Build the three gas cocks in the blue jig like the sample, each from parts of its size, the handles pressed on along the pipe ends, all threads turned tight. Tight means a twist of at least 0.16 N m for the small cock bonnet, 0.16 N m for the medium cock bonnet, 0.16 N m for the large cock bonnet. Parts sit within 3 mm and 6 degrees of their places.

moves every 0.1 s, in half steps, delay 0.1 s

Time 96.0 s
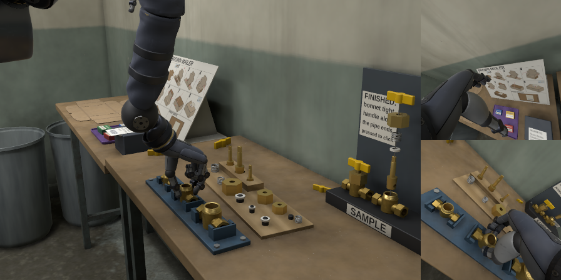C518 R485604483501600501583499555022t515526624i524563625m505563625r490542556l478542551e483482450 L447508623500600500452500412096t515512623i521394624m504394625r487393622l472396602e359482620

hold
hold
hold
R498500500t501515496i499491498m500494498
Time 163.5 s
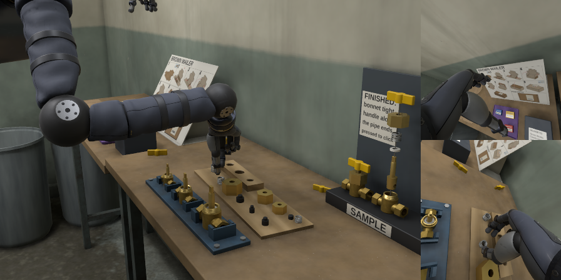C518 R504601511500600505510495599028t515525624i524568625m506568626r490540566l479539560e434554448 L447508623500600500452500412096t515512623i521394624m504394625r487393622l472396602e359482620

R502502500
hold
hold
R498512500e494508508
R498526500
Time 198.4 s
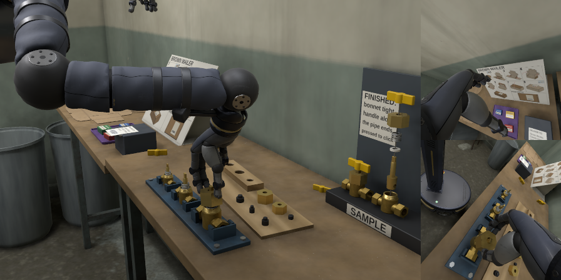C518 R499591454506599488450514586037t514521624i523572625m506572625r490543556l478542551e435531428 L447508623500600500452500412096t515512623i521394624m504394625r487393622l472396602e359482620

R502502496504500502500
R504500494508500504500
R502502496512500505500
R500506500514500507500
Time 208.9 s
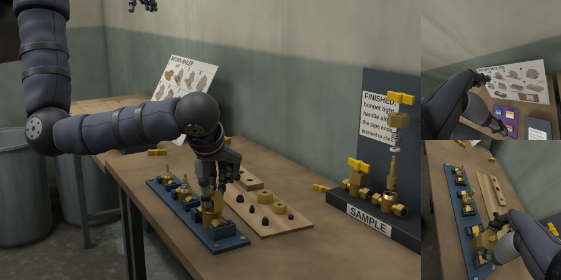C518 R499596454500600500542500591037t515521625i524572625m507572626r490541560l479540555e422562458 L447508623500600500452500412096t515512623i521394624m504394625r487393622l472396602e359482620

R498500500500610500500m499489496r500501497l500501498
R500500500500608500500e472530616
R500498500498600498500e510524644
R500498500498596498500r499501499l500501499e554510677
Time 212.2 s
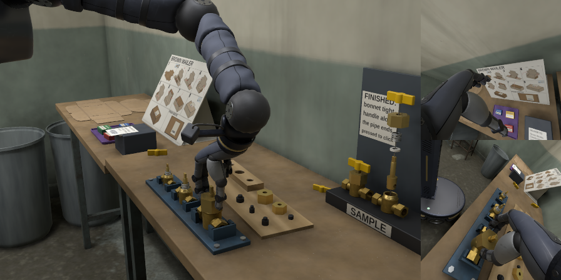C518 R499596454500600500450500586037t515521624i524572625m506572625r490543556l478542551e494512499 L447508623500600500452500412096t515512623i521394624m504394625r487393622l472396602e359482620

Rt500499500i500501500m500501500
Rt500498500i500502500m500502500
Rt500497500i500503500m500503500
Rt501496500i500504500m500504500
Rt500495500i500505500m500505500r500499502l500500502
Rt500497500i500503500r500498506l501498505
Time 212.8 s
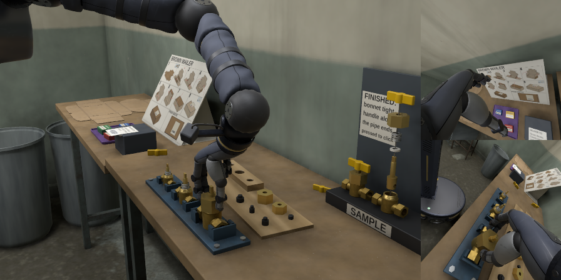C518 R499596454500600500450500586044t515517624i524576625m506576625r490543556l478542551e494512499 L447508623500600500452500412096t515512623i521394624m504394625r487393622l472396602e359482620

Rr500499505l500499503
Rr500499503l501498505
R500500500500494500500r500498503
R500500500500458500500r500498503
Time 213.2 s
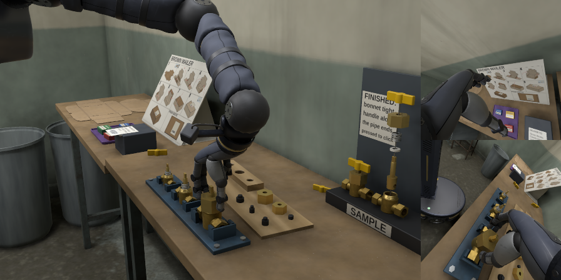C518 R499596454500600500450500586050t515514624i524579625m506580625r490541561l478540555e494512499 L447508623500600500452500412096t515512623i521394624m504394625r487393622l472396602e359482620

R500500500500416500500r500499503l500500502e489524549
R500502502500394500500
R500500502498390500500e476530581
R500500502498390500500r500501501
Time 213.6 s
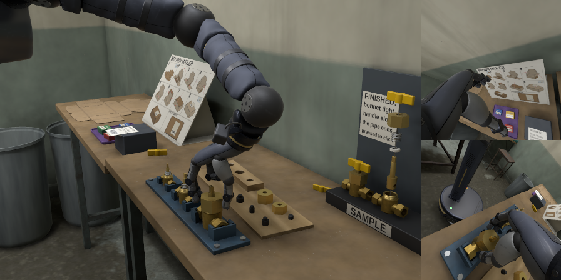C518 R499596453501600500413500549050t515514624i524579625m506580625r490539564l478539559e491517507 L447508623500600500452500412096t515512623i521394624m504394625r487393622l472396602e359482620

R500500502500390500500r500501501
R498500500500390500500r500501501e453528595
R498498500498390500500
R500498502498390500500e441520589
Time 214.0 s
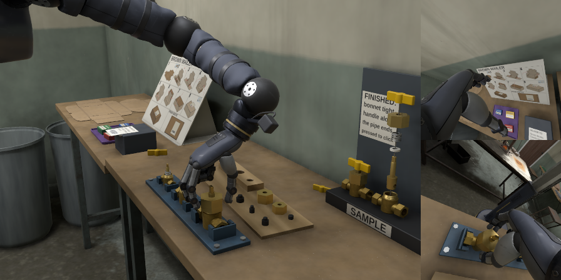C518 R499596454501600501405501468050t515514624i524579625m506580625r490540566l478539559e483524527 L447508623500600500452500412096t515512623i521394624m504394625r487393622l472396602e359482620

R500500502500392500500
R498500500500396500500
R498500498498402500500
R498500498498406498500e444530535
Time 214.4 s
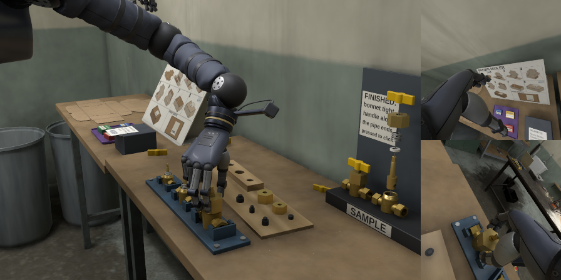C518 R500596454500600501458501409050t515514624i524579625m506580625r490540566l478539559e470527544 L447508623500600500452500412096t515512623i521394624m504394625r487393622l472396602e359482620

R498500498500410498500e437552518
R498498498498410500500
R500498498498406500500e412598473
R500500500500402500500
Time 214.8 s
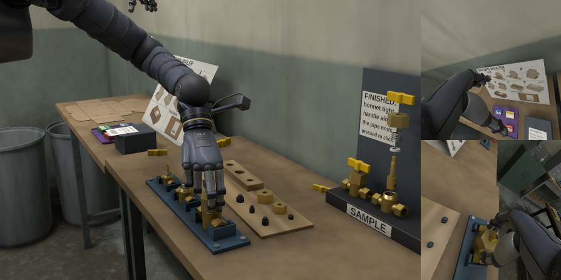C518 R499596454500600500526500403050t515514624i524579625m506580625r490540566l478539559e456538548 L447508623500600500452500412096t515512623i521394624m504394625r487393622l472396602e359482620

R500500500502396500500
R500500500502390500500
R500502498502388500500
R500500498504394500500
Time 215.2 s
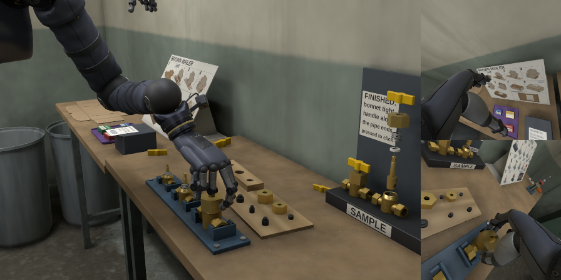C518 R499596454499600499586500449050t515514624i524579625m506580625r490540566l478539559e437560530 L447508623500600500452500412096t515512623i521394624m504394625r487393622l472396602e359482620

R498500500504430498500e479528413
R498500500
R500500502502496500500
hold
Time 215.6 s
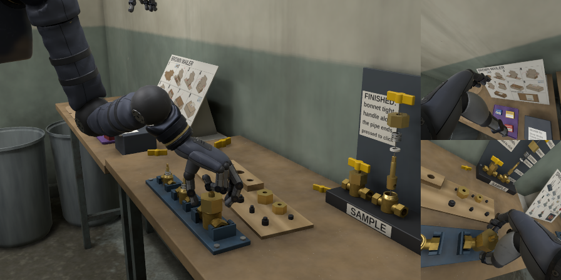C518 R499596453500600500600500498050t515514624i524579625m506580625r490540566l478539559e431568512 L447507623500600500452500412096t515512623i521394624m504394625r487393622l472396602e359482620

Rt500504500i500497500m500497500
Rt500505500i500495500m500495500
Rt500505500i500495500m500495500
Rt500505500i500495500m500495500
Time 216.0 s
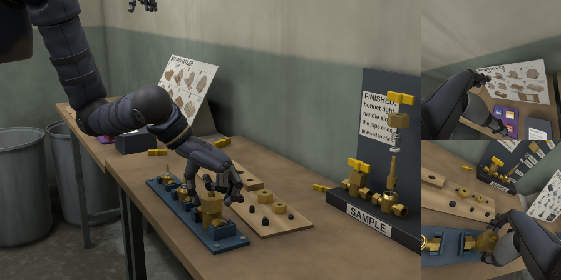C518 R499596454500600500600500499045t515517625i524577625m506577625r490540566l478539559e431568512 L447508623500600500452500412096t515512623i521394624m504394625r487393622l472396602e359482620

Rt500504500i500495500m500495500
Rt500499500i500499500m500498500
Rt501507499i499496499m500497499
Rt501516497i499493499m500494498r500500497l501500498
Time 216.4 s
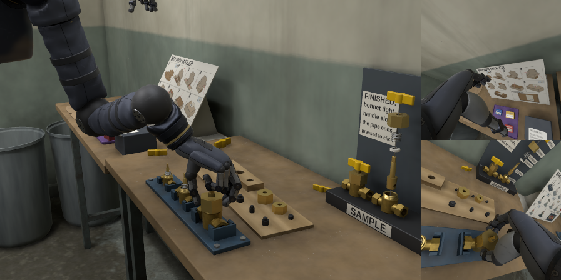C518 R499596454500600500600500499039t515519625i524573626m506573626r490540566l478539559e431568512 L447508623500600500452500412096t515512623i521394624m504394625r487393622l472396602e359482620

R500500500500506500500t502523495i499489498m500490497
R500500500500542500500t502521495r500500497l501500497
R500500500500584500500t502522494i499488497m500488496r500500497
R500500500500606500500l501500498e555438627
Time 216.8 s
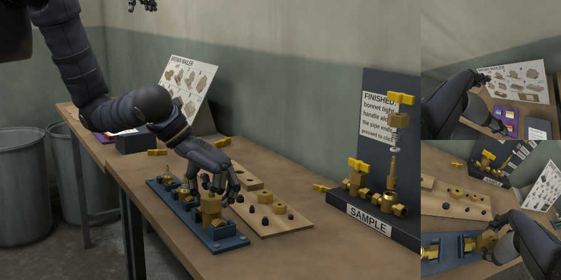C518 R499596454500600501597500477037t515521624i524572626m506573625r490540563l479539557e432567516 L447508623500600500452500412096t515512623i521394624m504394625r487393622l472396602e359482620

R500500500498612500500r500500497l500500498
R500500500498608502500
R498500500500604502500m499489497r500501497l500500498
R498500500500598500500
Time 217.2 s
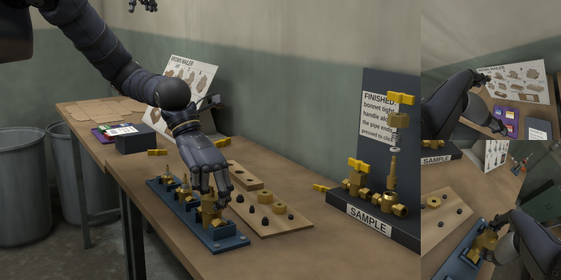C518 R500596454500600501550500414036t514521624i524572625m507573625r490540560l479540554e446550541 L447508623500600500452500412096t515512623i521394624m504394625r487393622l472396602e359482620

R498500500498590502500t503522495r500501498l500501498e591394521
R500500502500586502500
R500500502500588502500r499501498e557454477
R500500500500592502500
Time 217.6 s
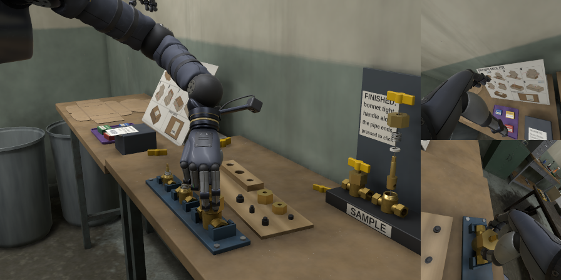C518 R499596454501600501485501401036t515521624i524572625m506573625r490541557l478540552e466528548 L447508623500600500452500412096t515512623i521394624m504394625r487393622l472396602e359482620

R500500500500600500500r500501499l500501499
R500500500500606500500
R500502500500610500500
R500502500500612500500e561476408
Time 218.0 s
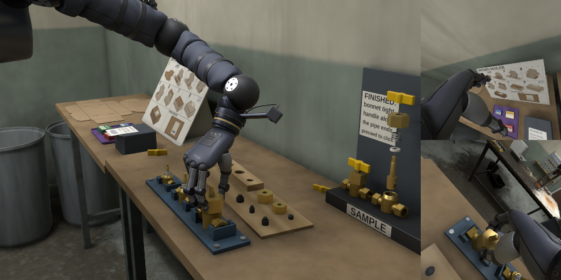C518 R499596454500600500427500431036t515521624i524572625m506573625r490542556l478541551e476525537 L447508623500600500452500412096t515512623i521394624m504394625r487393622l472396602e359482620

R500500500502612500500
R500500500502612498500
R500500500500610498500e535472408
R500500500500610500500
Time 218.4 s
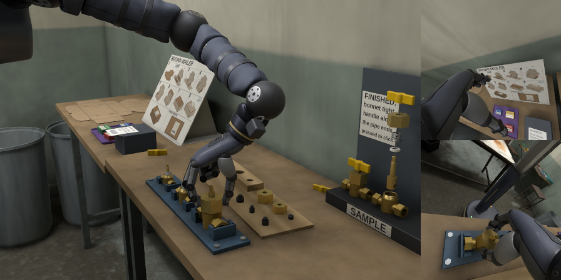C518 R499597454500600500400500509036t515521624i524572625m506573625r490542556l478541551e488520517 L447508623500600500452500412096t515512623i521394624m504394625r487393622l472396602e359482620

R500500500502612500500
R500500500502610498500e518464427
R500500500500578498500
R500500500500532500500
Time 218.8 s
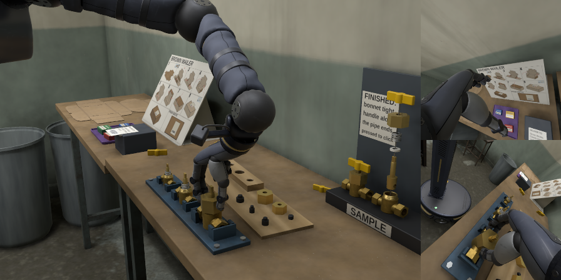C518 R499597454500600500445500584036t515521624i524572625m506573625r490542556l478541551e494513500 L447508623500600500452500412096t515512623i521394624m504394625r487393622l472396602e359482620

hold
R500500500500500500500
Rt503520495i499489498m499490497r499501499
Rt501509499i499495500m500495499r500501500
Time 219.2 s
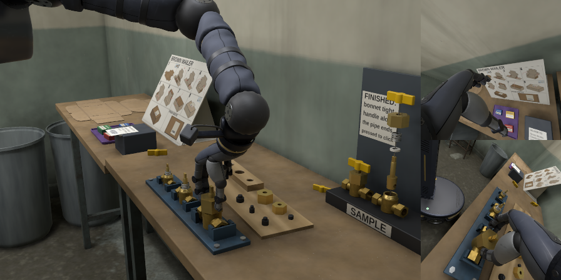C518 R499597454500600500451500587036t515521624i524572625m506573625r490542556l478541551e494511498 L447508623500600500452500412096t515512623i521394624m504394625r487393622l472396602e359482620

Rt500499500i500501500m500501500r500499500
Rt500498500i500502500m500502500r500499500
Rt500497500i500503500m500503500
Rt500497500i500504500m500504500
Rt500495500i500505500m500505500r500500503l500499501
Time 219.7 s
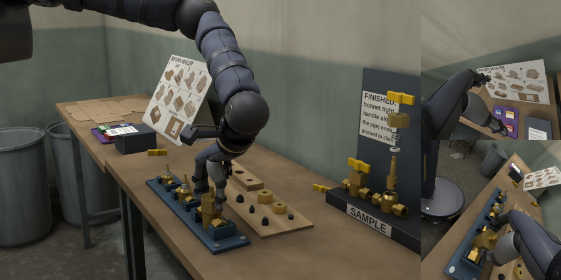C518 R500597454500600500451500587042t515519624i524575626m506575625r490542556l478542551e494511498 L447508623500600500452500412096t515512623i521394624m504394625r487393622l472396602e359482620

Ri500503500m500503500r500499503l500499503
Rt500498500r500499507
Rl501499505
R498500500500498500500r500500503
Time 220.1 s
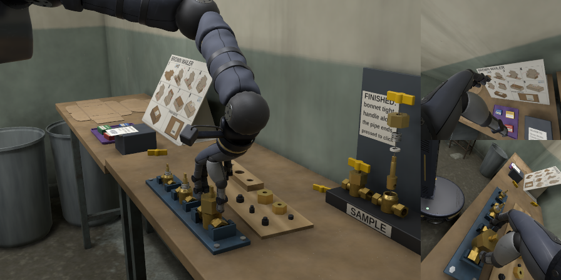C518 R500597454500600500451500587050t515514624i524579626m506579626r490541560l478540554e494511498 L447508623500600500452500412096t515512623i521394624m504394625r487393622l472396602e359482620

R500500500500470500500r500500502l500500503
R500500500500430500500r500500502l500500502
R500500502500406500500
R500500502498400500500r500500502e482526573
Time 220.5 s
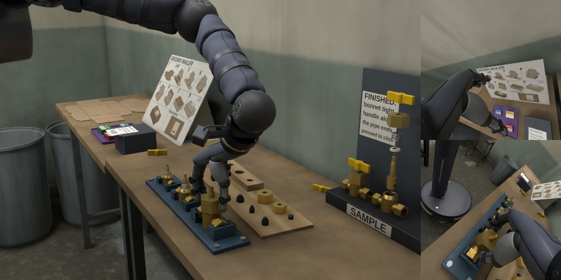C518 R499597453500600500431500572050t515514624i524579626m506579626r490540564l478540558e493514502 L447508623500600500452500412096t515512623i521394624m504394625r487393622l472396602e359482620

R500500502498398500500l501500501
R500498500500400500500
R498500498500400500500l500499501e463526586
R498500500500400500500
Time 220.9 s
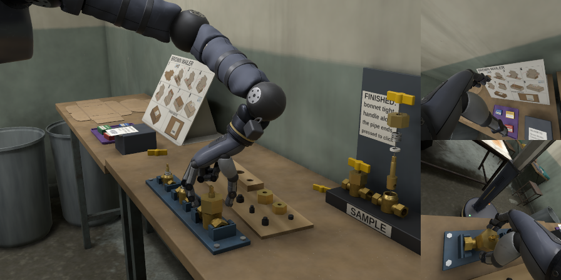C518 R500597454500600500400500505050t515514624i524579626m506579626r490540566l479540559e488520518 L447508623500600500452500412096t515512623i521394624m504394625r487393622l472396602e359482620

R500500502500400500500e453518587
R500500502498400500500
R500500500498400500500
R498498500500400500500
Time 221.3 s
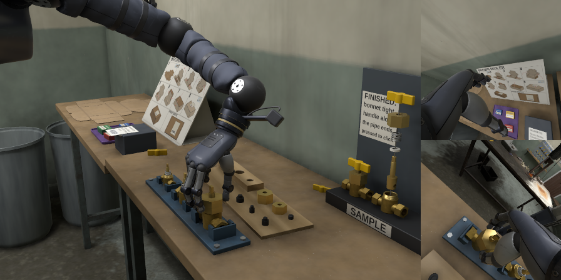C518 R500597454500600500425500434050t515514624i524579626m506579626r490540566l478539560e477525536 L447508623500600500452500412096t515512623i521394624m504394625r487393622l472396602e359482620

R498498500500404500500e457502550
R498500498498412500500e456514537
R498500498498416500500e447538523
R498500498500416500500
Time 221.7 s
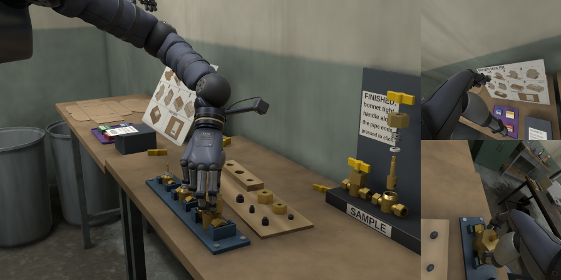C518 R500597454500600500486500401050t515514624i524579626m506579626r490540566l478539560e467527547 L447508623500600500452500412096t515512623i521394624m504394625r487393622l472396602e359482620

R500500500500414500500e423586490
R500500500500410498500
R500500500502402500500
R500500500502398500500
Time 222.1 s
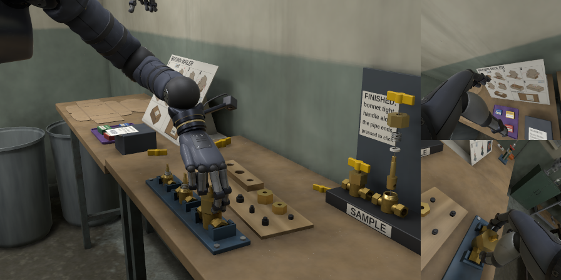C518 R499597454500600500549500413050t515514624i524579626m506579626r490540566l478539560e450545545 L447508623500600500452500412096t515512623i521394624m504394625r487393622l472396602e359482620

R500502500502398500500
R500502500502398500500
R500500500502402500500e459552382
R500500500502436500500
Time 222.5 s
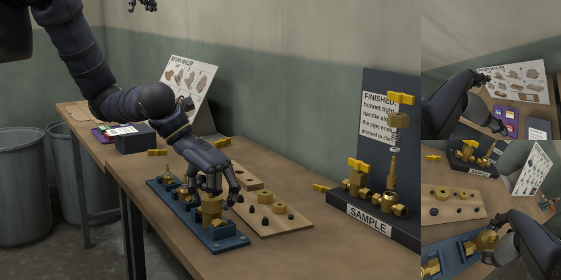C518 R499597454499600499596500471050t515514624i524579626m506579626r490540566l478539560e434564523 L447508623500600500452500412096t515512623i521394624m504394625r487393622l472396602e359482620

R500500502504476500500
R500500502
hold
hold
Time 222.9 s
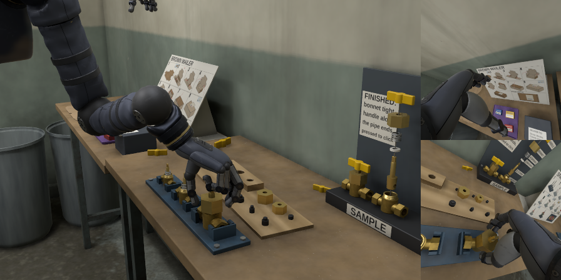C518 R499597454500600500600500499050t515514624i524579626m506579626r490540566l478539560e432568513 L447508623500600500452500412096t515512623i521394624m504394625r487393622l472396602e359482620

hold
hold
R500502500
hold
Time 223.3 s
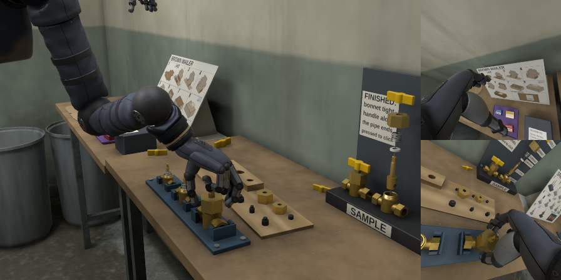C518 R499597454500600500600500499050t515514624i524579626m506579626r490540566l478539560e432568512 L447508623500600500452500412096t515512623i521394624m504394625r487393622l472396602e359482620

hold
hold
hold
Rt500505500i500495500m500495500
hold
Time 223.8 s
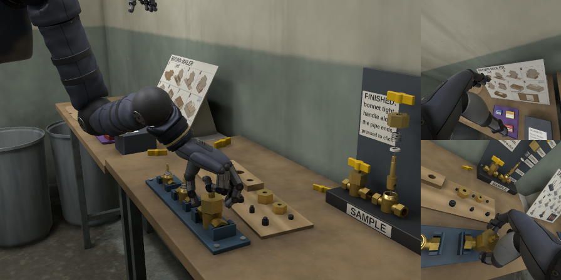C518 R499597454500600500600500499050t515514624i524579626m506579626r490540566l478539560e432568513 L447508623500600500452500412096t515512623i521394624m504394625r487393622l472396602e359482620

Rt500505500i500494500m500495500
Rt500504500i500494500m500494500
Rt500504500i500497500
Rt500503499i499497499m500498499
Rt501511498i499494499m500495498r500500498l501501498
Rt501519496i499490498m500492497r500500497
R498500500500518500500t502522495i499489498m500490497l501501497
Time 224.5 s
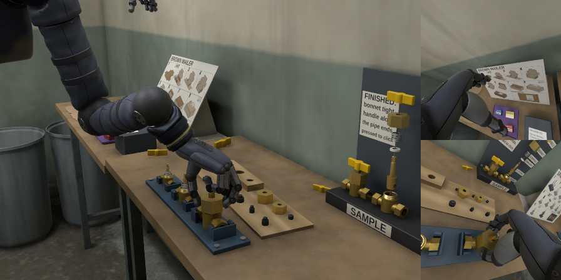C518 R500597454500600500600500499038t515519624i524573626m506573625r490540566l478539559e432568513 L447508623500600500452500412096t515512623i521394624m504394625r487393622l472396602e359482620

R498500500500556500500t502522494i499487497m499489496r500500497
R498500500500586500500r500500497l500500498e536456604
R500500500498596500500t502521495m499488497r500500497l500500498
R500500500498598502500r500500497l500500498
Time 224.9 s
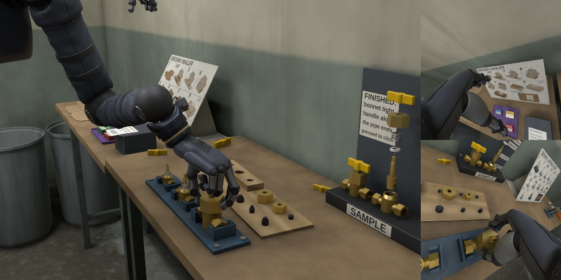C518 R499597454500600501596500472036t515521624i524572626m506573625r490540562l479540556e435563525 L447508623500600500452500412096t515512623i521394624m504394625r487393622l472396602e359482620

R498500500500598502500
R498500500500596500500r500501497l500501498
R498500500498592502500
R498500500498578502500
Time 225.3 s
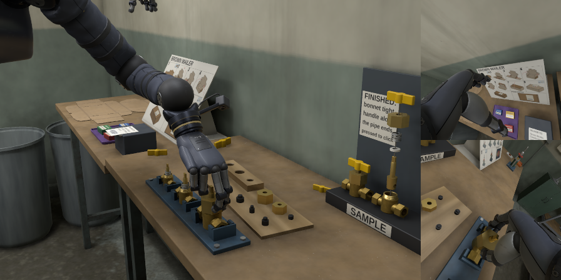C518 R499597454501600501552501415036t515521624i524572626m506572625r490540559l479540554e452544545 L447508623500600500452500412096t515512623i521394624m504394625r487393622l472396602e359482620

R500498500500544502500i498488497r499501498l500501498
hold
hold
hold
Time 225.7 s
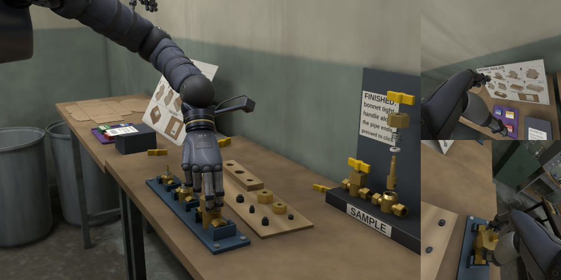C518 R500597453500600500509500400036t515521624i524572625m506572626r490542556l478542551e463530548 L447508623500600500452500412096t515512623i521394624m504394625r487393622l472396602e359482620

hold
Rt502520496i499489498m500490497r500501500
Rt501509499i499495500m500495499
Rt500499500i500501500m500501500r500499500
Rt500498500i500502500m500502500r500499500
Rt500497500i500503500m500503500
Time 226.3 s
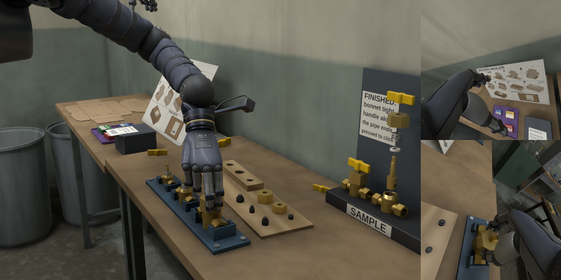C518 R500597453500600500510500400038t515520624i524572626m506572626r490542556l478542551e463530548 L447508623500600500452500412096t515512623i521394624m504394625r487393622l472396602e359482620

Rt500497500i500504500m500504500
Rt500496500i500505500m500505500r500500503l500499501
Rr500499504l501498505
Rr500501505l500499504
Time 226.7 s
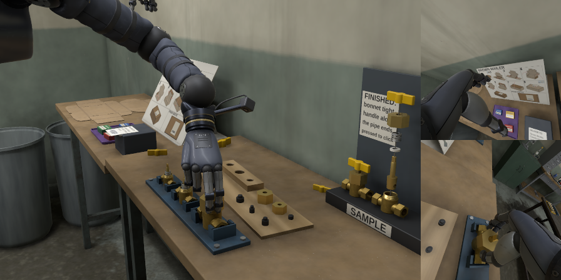C518 R499597454500600500510500400045t515516624i524576626m506577626r490541556l478542551e464530548 L447508623500600500452500412096t515512623i521394624m504394625r487393622l472396602e359482620

Rr500499506l500499503
Rl500500502
R498502500500474500500
R498502500500438500500r500500502l501500502
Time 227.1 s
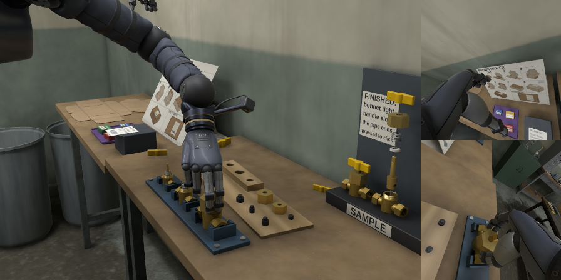C518 R499597454500600500510500400050t515514624i524579626m506579626r490540564l478540556e464530548 L447508623500600500452500412096t515512623i521394624m504394625r487393622l472396602e359482620

R498500500500416498500e410606473
R500498500500408498500l500500502
R500498500500404500500
R500498500500404500500l500500501
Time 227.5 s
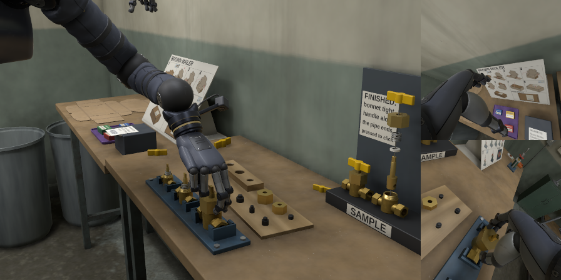C518 R499597454500600500553500415050t515514624i524579626m506579626r490540566l479540558e448549542 L447508623500600500452500412096t515512623i521394624m504394625r487393622l472396602e359482620

R500500500502430498500
R500500502502468498500
Rl501499501
hold
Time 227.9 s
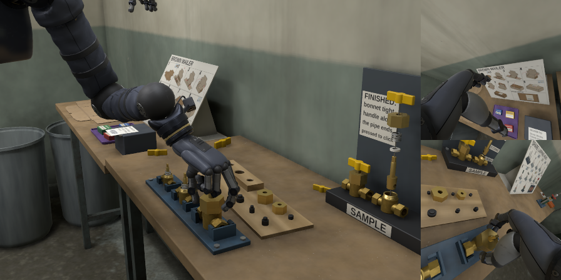C518 R499597453500600500591500459050t515514624i524579626m506579626r490540566l478540559e436562528 L447507623500600500452500412096t515512623i521394624m504394625r487393622l472396602e359482620

R500500500500500500500
hold
Rt500505500i500494500m500494500
hold
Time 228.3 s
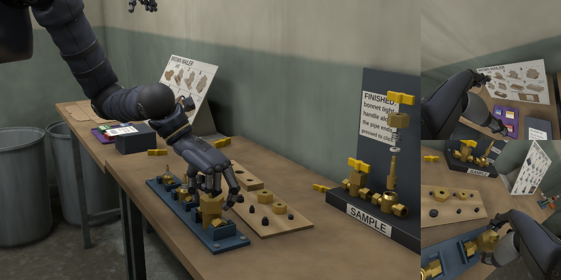C518 R499597454500600500591500460050t515514624i524579626m506579626r490540566l479539560e436562527 L447508623500600500452500412096t515512623i521394624m504394625r487393622l472396602e359482620

Rt500505500i500494500m500494500
Rt500504500i500493500m500494500
Rt500504500i500498500m500499500
R498500500t500504499i499496499m500497499
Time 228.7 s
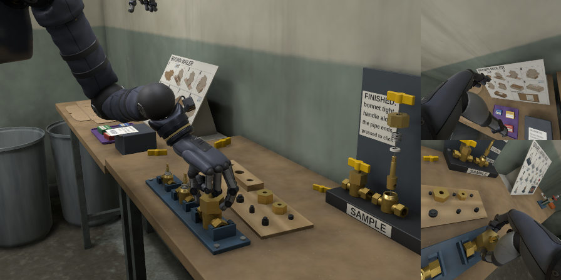C518 R500597454500600500591500459039t515519625i524573626m506573626r490540566l479539560e436562527 L447508623500600500452500412096t515512623i521394624m504394625r487393622l472396602e359482620

Rt501512498i499493498m500493497r500500498l500501498
Rt502519495i498488497m499489496r500500497l500500497
R498500500500510500500t502521495i499487497m499488496l501500497
R498500500500546500500t502521495r500500497l501500497
R498500500500582500500i499487497r500500497e563426589
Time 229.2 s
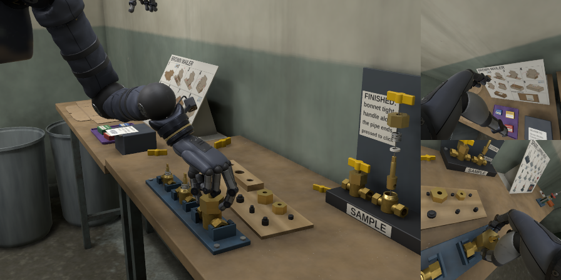C518 R499597453500600500588500453037t515521624i524572625m506572625r490540563l479539557e437562528 L447508623500600500452500412096t515512623i521394624m504394625r487393622l472396602e359482620

R498500500500598500500t501521495l500500498
R498500502500600502500r500500497l500500498
R498500502500592502500
R498500502500584502500r500501497l500501498e591388519
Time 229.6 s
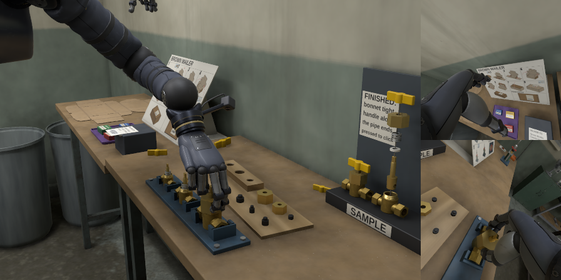C518 R499597454500600501536500407036t515521624i524572625m506572625r490540560l479539554e454542546 L447508623500600500452500412096t515512623i521394624m504394625r487393622l472396602e359482620

R498500502500580502500
R498500502500580500500e553448481
R498500502500578500500r500501499l500501499
R498500502500574502500
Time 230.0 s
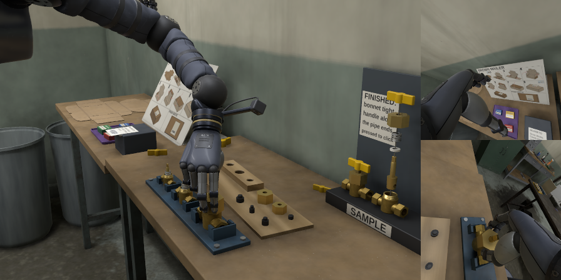C518 R499597454501600500477501403036t514521624i525572625m506572625r490541557l479540552e470523547 L447508623500600500452500412096t515512623i521394624m504394625r487393622l472396602e359482620

R498500500500568502500
R498500502500566500500t506521495m499487496r499501499l500501499
R496498502502566500500
R496500502502566500500
